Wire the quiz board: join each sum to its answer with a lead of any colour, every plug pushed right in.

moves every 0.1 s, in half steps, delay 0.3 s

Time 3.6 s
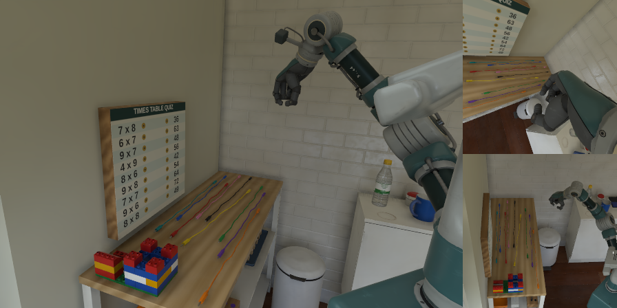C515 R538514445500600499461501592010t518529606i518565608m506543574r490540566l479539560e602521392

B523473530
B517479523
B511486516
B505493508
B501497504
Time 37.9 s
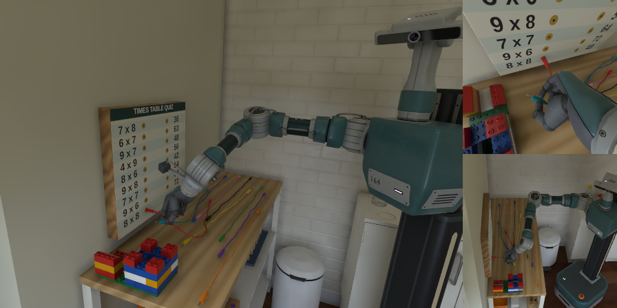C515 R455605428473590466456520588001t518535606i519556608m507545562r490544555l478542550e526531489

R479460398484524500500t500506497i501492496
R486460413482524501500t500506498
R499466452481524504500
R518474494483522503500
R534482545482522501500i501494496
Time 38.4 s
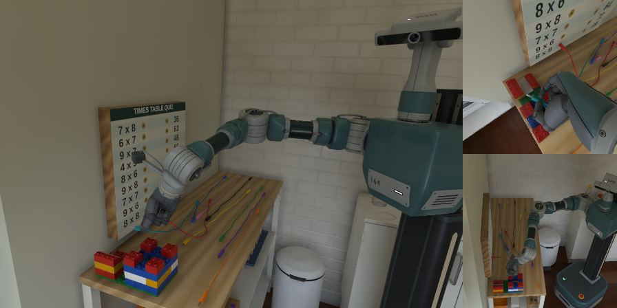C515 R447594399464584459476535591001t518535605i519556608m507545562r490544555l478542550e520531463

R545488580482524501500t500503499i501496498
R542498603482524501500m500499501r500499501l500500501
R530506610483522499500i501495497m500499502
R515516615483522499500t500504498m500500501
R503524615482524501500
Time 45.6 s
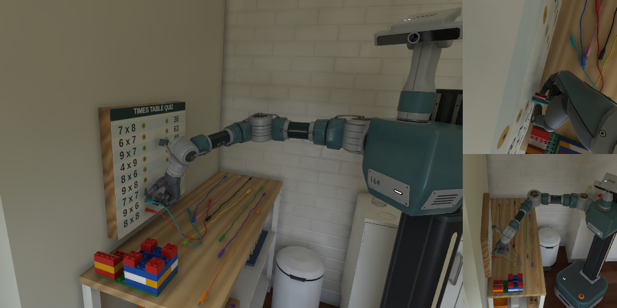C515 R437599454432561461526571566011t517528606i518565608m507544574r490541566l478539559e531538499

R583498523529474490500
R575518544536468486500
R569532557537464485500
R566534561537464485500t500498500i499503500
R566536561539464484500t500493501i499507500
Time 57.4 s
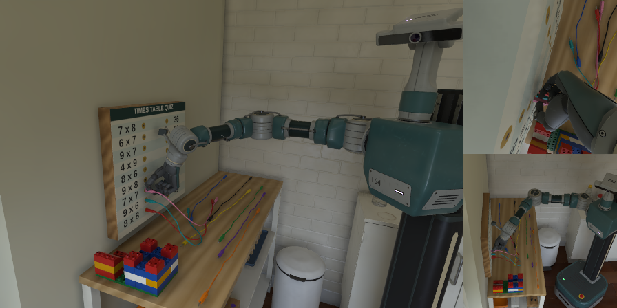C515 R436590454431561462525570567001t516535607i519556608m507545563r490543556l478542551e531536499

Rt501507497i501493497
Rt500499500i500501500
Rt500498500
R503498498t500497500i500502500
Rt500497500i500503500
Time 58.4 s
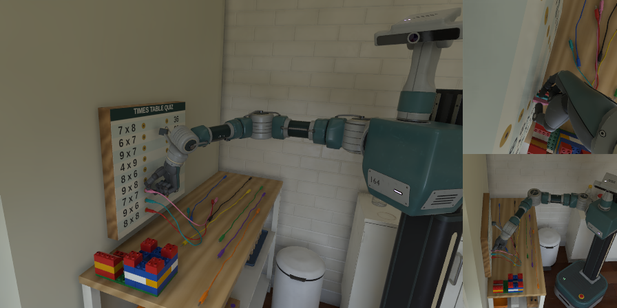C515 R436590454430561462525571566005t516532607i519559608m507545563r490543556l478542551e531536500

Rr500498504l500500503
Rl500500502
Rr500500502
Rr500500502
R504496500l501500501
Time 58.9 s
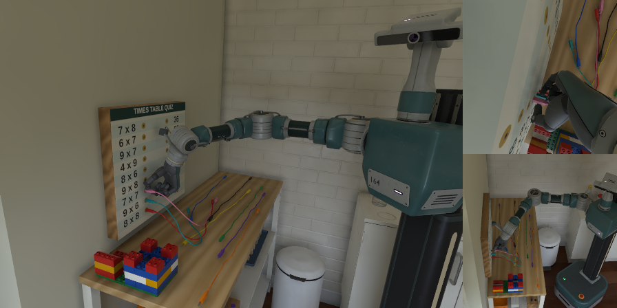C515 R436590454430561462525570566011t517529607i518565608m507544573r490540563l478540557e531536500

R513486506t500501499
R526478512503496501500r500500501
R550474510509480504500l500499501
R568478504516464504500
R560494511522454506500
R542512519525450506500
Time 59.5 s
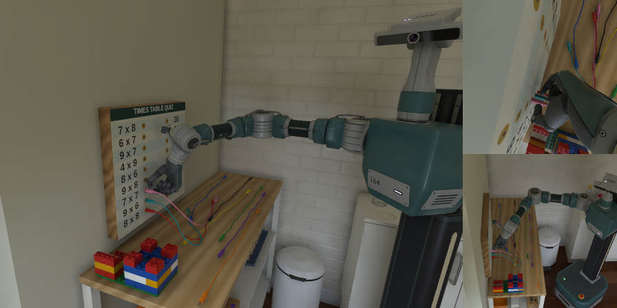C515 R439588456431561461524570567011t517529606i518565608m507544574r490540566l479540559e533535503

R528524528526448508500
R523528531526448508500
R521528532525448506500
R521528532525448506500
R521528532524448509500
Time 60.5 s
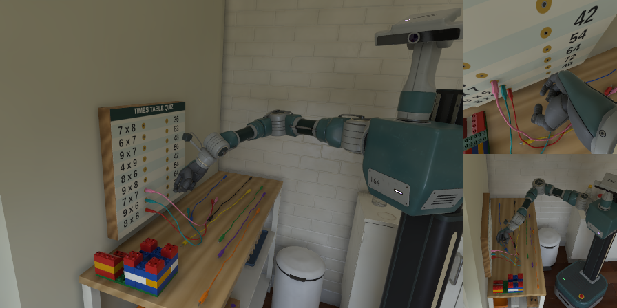C515 R458597468468576444446534577010t517529606i518565608m507544574r490540566l479539560e553536525

R520528530524448509500
R520526530524448509500
R521526527526450508500
R521530527526450508500
R518540522526450508500
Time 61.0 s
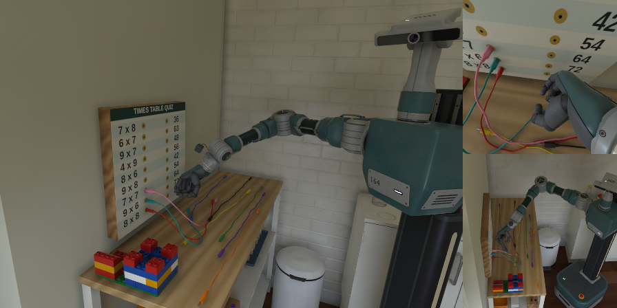C515 R463605477488587452413514548010t517529606i518565608m507544574r490540566l479539560e560536529

R513546513523454507500
R508546505517464506500
R503538501512474505500
R502522496507486503500
hold
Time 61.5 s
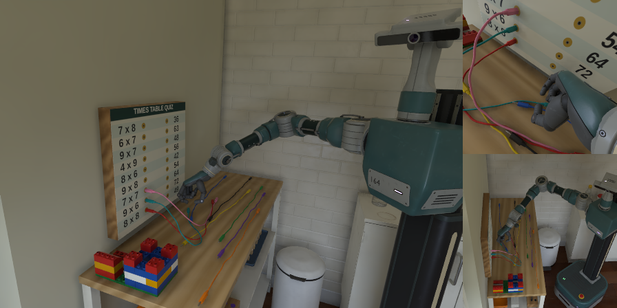C515 R468615484500596470400502505010t517529606i518565608m507544574r490540566l479539560e562537531

hold
hold
R512512505t500502500i500497500
R521526508t501503499i501496498r500500499l500500499
R518528508t500501500i500498500r499500500l501500500
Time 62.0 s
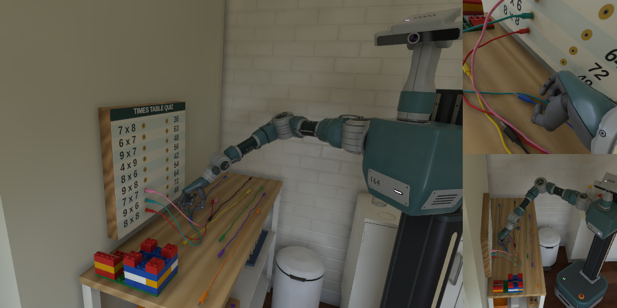C515 R468621485501597476400500493010t517529606i518565608m507544574r490540566l479539560e560539529

R507520500t501503499i501497499r500500499l500500499
R499514494t501507497i501493497m500500497r500500498l501501498
R497510490t500499500i500499500m499500500r500501500l500501500
R495504487t499498501i499503501m499500501r500500501l500500501
R495500480i499505503e478498487
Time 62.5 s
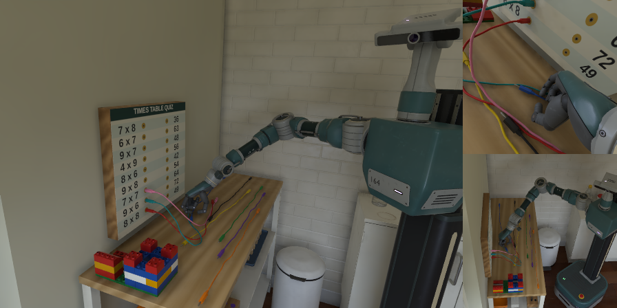C515 R471626486501597476400500493006t517531606i518562607m507544574r490540566l479539559e561540530

R496500474t500499501i499505502m500500501r500500501e481496488
R500500472
R504502472i499504502
R504502472
R505502481
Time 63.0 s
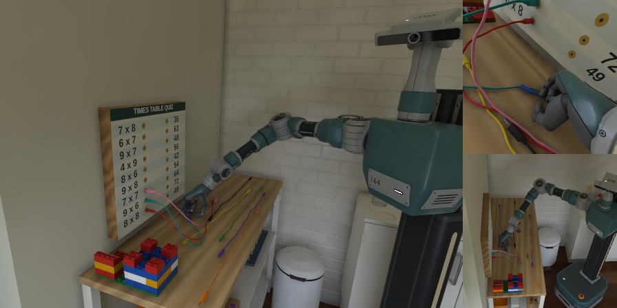C515 R469627483501597476400499493006t517532606i518561607m506544574r490540566l478539559e557540528

R504502491
hold
Rt500503500i500499501
Rt500505500i500496501
hold
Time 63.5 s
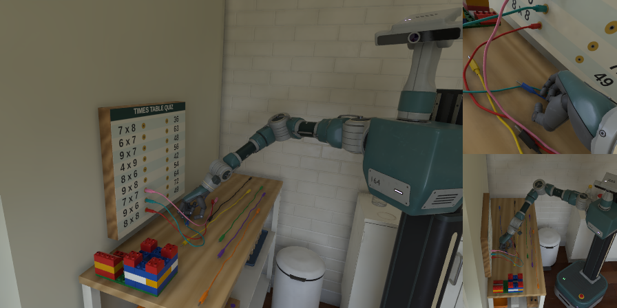C515 R469627478501597476400499494007t518532606i518563607m506544574r490540566l478539560e556540527

Ri501496500
Ri501495500
hold
Rt500501500i500496501
Rt500502500i500496501
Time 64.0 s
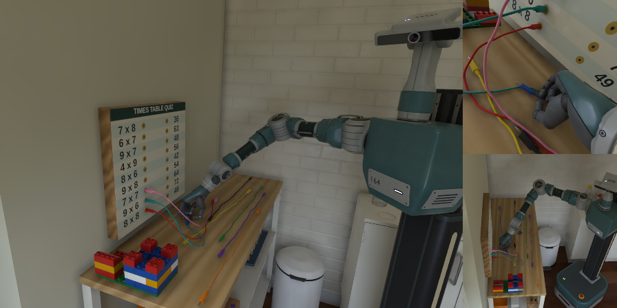C515 R469627478501597476400499493000t518537606i518559607m506544574r490540566l478539560e556540527

Rt500502500i500496500
Rt500503500i501495500
Rt500504500
Rt500504500i501496500
Rt500504500i500496499
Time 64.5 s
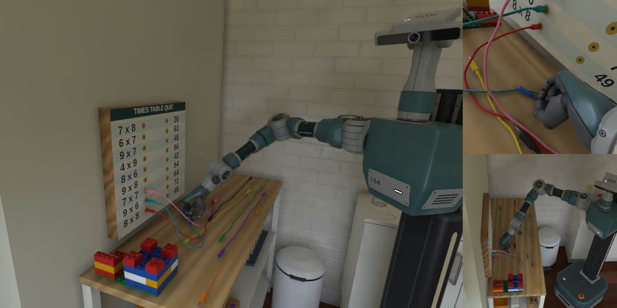C515 R469627478501597476400499493000t518539606i519553607m506543574r490540566l478539560e556540526

Rt500505499i499500500
Rt500505497i500495497
Rt503514490i503487491m500500497r500500497l501500498
R502498499500500500500t504522483i505480484
Rt505524481i506478482m500500497r500500497l501500497
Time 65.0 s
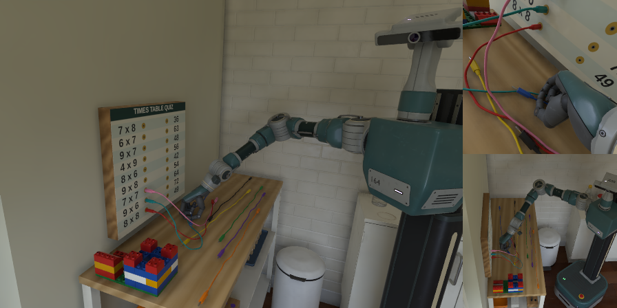C515 R469627478501597476400499493000t517541607i519552608m506544574r490540566l478539560e556540527

Rm500500497r500500497l501500497
Rm500500497r500500497
Ri505479482l500500498
Rt503515488i503486488m500499500r500501500l500501500
Rt501499497i500501497m500499503r500500502l500500503
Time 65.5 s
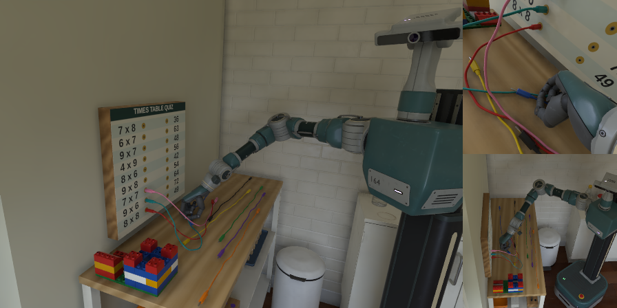C515 R469627478501597476400499493000t517543606i519550607m506544570r490540562l479539556e556540527

Rt500488500i498513500m500499504
Rt500487501i498514501r500500502l500499504
Rm500500502r500500502l500500502
Rm500501502r500500502
Rr500500502
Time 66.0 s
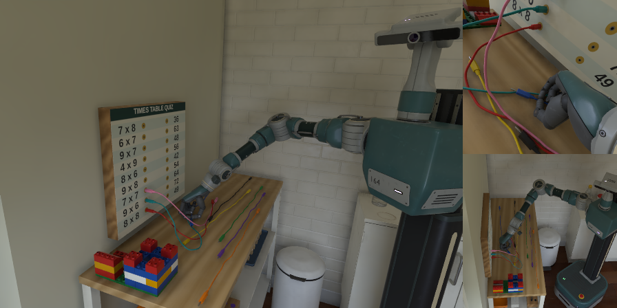C515 R469627478501597476400500493000t518537605i519557606m506543572r490540563l479539558e556540527

hold
R503494498
R504486500
R504476507
R503468517
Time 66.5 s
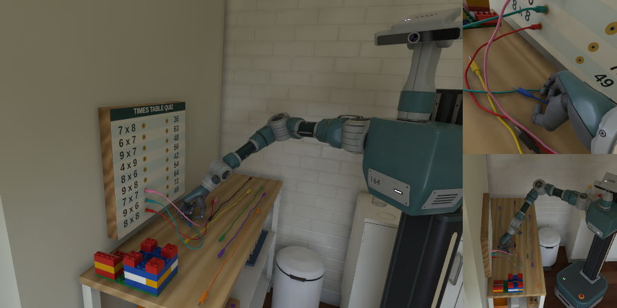C515 R469627478501597476400500493010t517529606i518565608m506543574r490540566l479539559e556540527

R501472530
R500478535
R502488522
hold
hold
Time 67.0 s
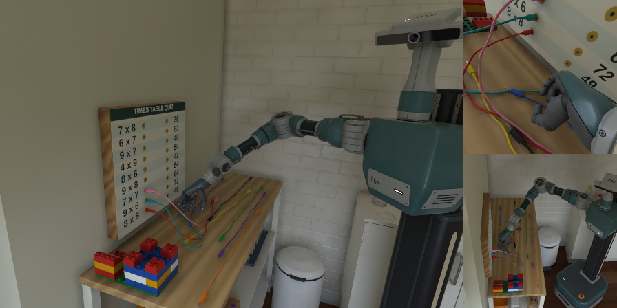C515 R469621483501597476400499493010t517529606i518565608m506543574r490540566l479539559e559538529

hold
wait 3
R502500496
hold
hold
hold
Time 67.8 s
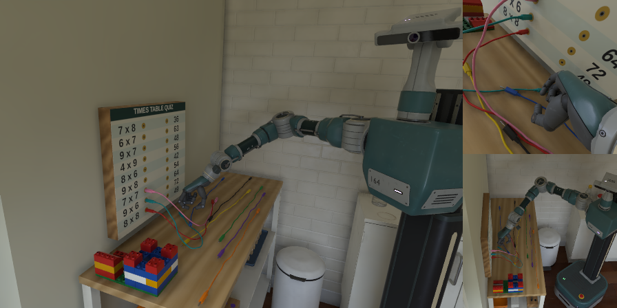C515 R469620485501597476400500493010t517529606i518565608m506543574r490540566l479539559e561538530

R506504471
R508508444
R510510431
R510512438
R507514456
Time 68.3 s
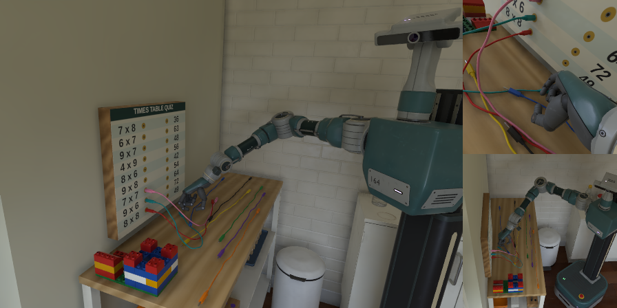C515 R469621481501597476400500493010t517529606i518565608m506543574r490540566l479539559e560538529

R506516475
R504518491
R502518496
hold
hold
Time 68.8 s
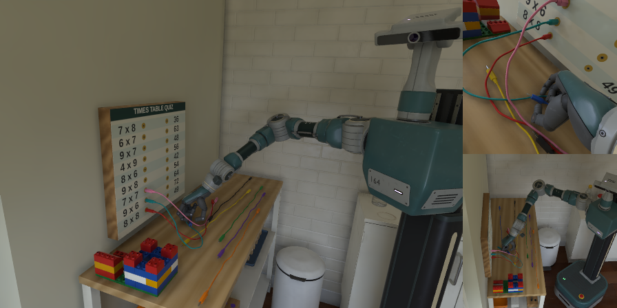C515 R471625470501597476400500493010t517529606i518565608m506543574r490540566l479539559e555540526

R503498498502500499500
Rt500505500i500495500
hold
hold
Ri500495500
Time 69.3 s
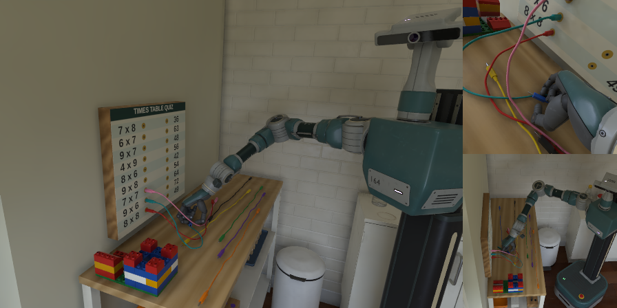C515 R471627469502597476400500493010t517529606i518565608m506543574r490540566l479539559e554541525

Rt500501500
Rt500501500i500495500
Rt500498500i500499500
Rt501508495i502491495m500500499r500500499l500500499
Rt503518489i504483489m500500497r500500497l500500497
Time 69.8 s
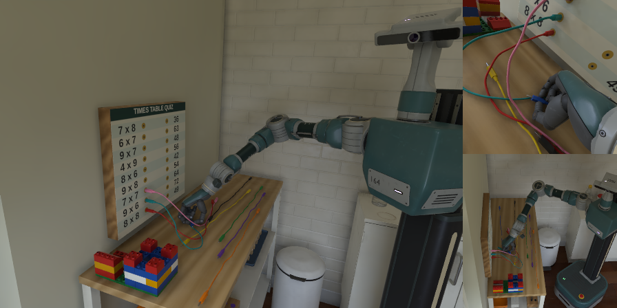C515 R471627469502597476400500493001t517534607i518558608m506543574r490540566l479539559e554541525

Rt504524484i505479484l501500497
Ri505479485m500500497r500500497
Rt503523485m500500497r500500497l501501498
Rt503524484m500500497l500500498
R502500499i505478484m500500497r500500497l500500498
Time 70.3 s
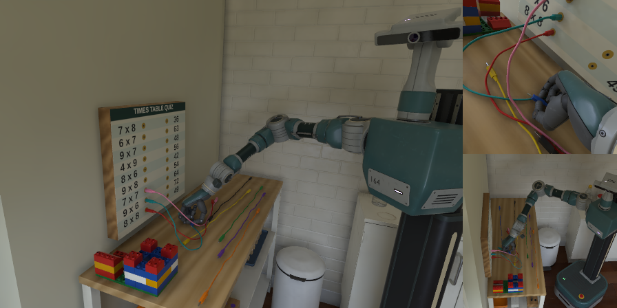C515 R471627469502597476400500493000t518536606i519555607m506543571r491540563l479539557e554541525

Rt503524483m500500497r500500497l500500498
R502498508t502521486i504480486m500500497l500501498
R502498522t501517490i503484490m500500497r499501498l500501498
R498488540497504499500t501515492i503486492m500500497l500501498
R498472555495512499500t501513493i502487493m500501498
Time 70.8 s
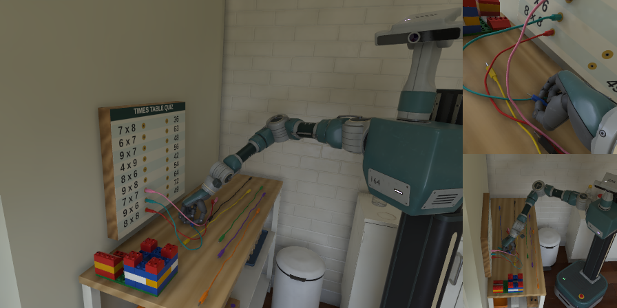C515 R471627470502597476400500493000t518536606i519555608m507544566r491540559l479540553e554541525

R498452548489524497500t501512493i502488493r500501499l500501499e526480520
R500436519482538492500t501511494i502489493m500501499
R497432490478548490500i502490494r500502499
R493440476478550490500t500510495
R490446471479550492500t501510495i496492495
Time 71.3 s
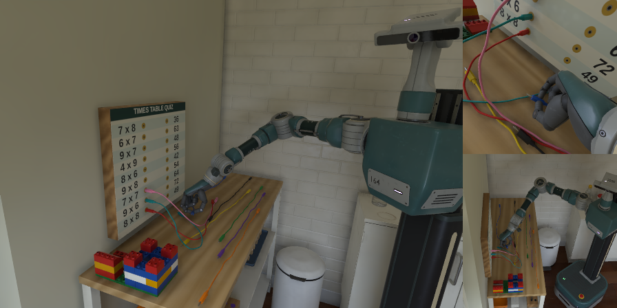C515 R470620481500595470400502506000t518536607i520555609m507544563r490541557l478541551e559538529

R489448469476550491500
R489448469476550491500t503510495
R490450471478548490500i500492495
R491450468478548490500
R490450467476550491500t502509495
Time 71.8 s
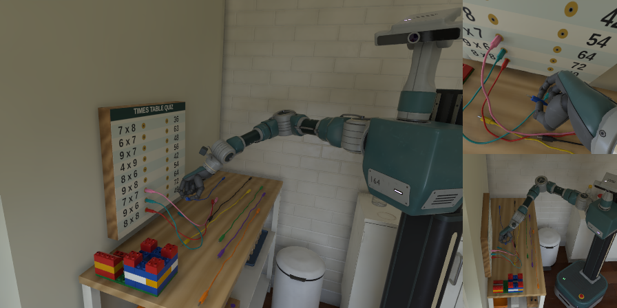C515 R466604474489587452414517549000t517535607i519555609m507545562r490543556l478542551e560536530

R490452467476550491500
R488456465478550490500
R486458462478550490500e463484469
R483462456479550492500e458484464
R482466455479550492500e459486462
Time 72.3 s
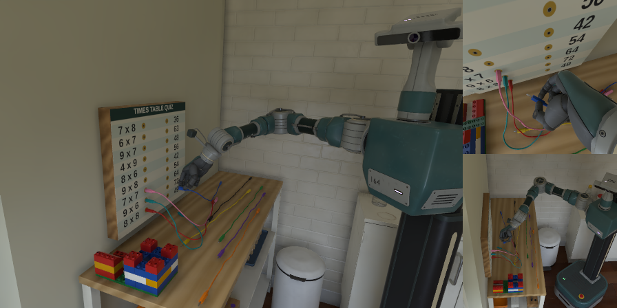C515 R462591465472577443447537576000t517535607i519555609m507545562r490543556l478542551e555534526

R482468450476550491500
R480472451476550491500
R479476452479548492500
R472488465479544492500
R460504484482540492500
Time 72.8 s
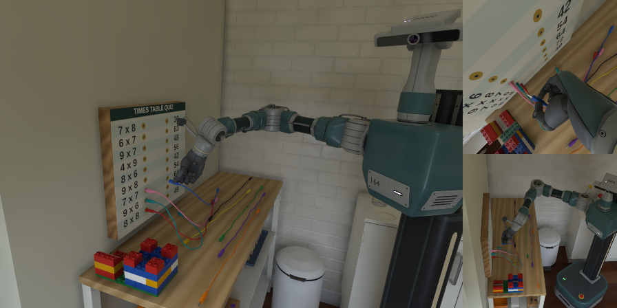C515 R456581453451568445489557581000t517535607i519555609m507545562r490543556l478542551e544531516

R457518502485532495500
R463518508489522497500
R476512507493514500500
R492504502
hold
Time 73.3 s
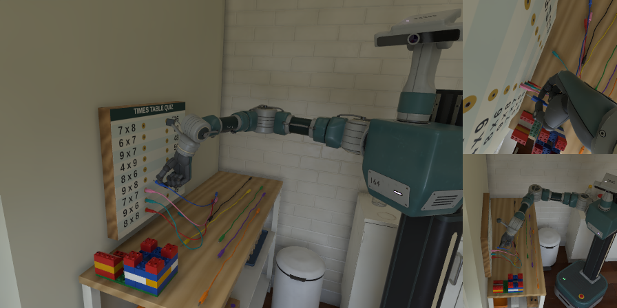C515 R447581448438564454519569570000t517535607i519555609m507545562r490543556l478542551e534531505

Rt501509496
hold
R502500499
R495498503501498502500
R487498505
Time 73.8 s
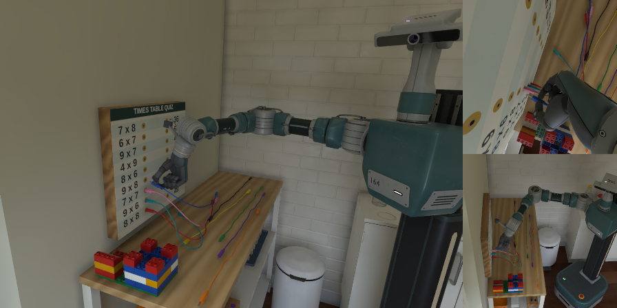C515 R444583450436563456524571566000t517535607i519555609m507545562r490543556l478542551e533532503

R489498504501498502500
R492498502
R494498501t500509495
R496498500
R497498499
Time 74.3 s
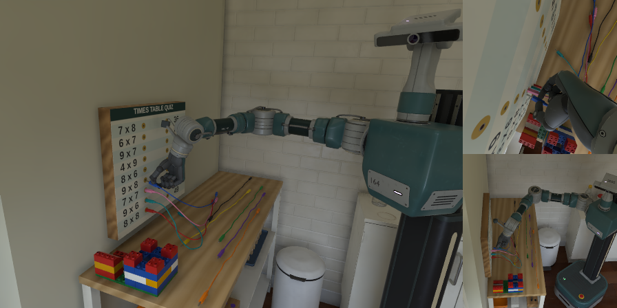C515 R441583451436562456522571567000t517535607i519555609m507545562r490543556l478542551e533532502

R498498501
R501498502501502502500
R502496503502504503500
R502494503502506503500
R502492503500506504500
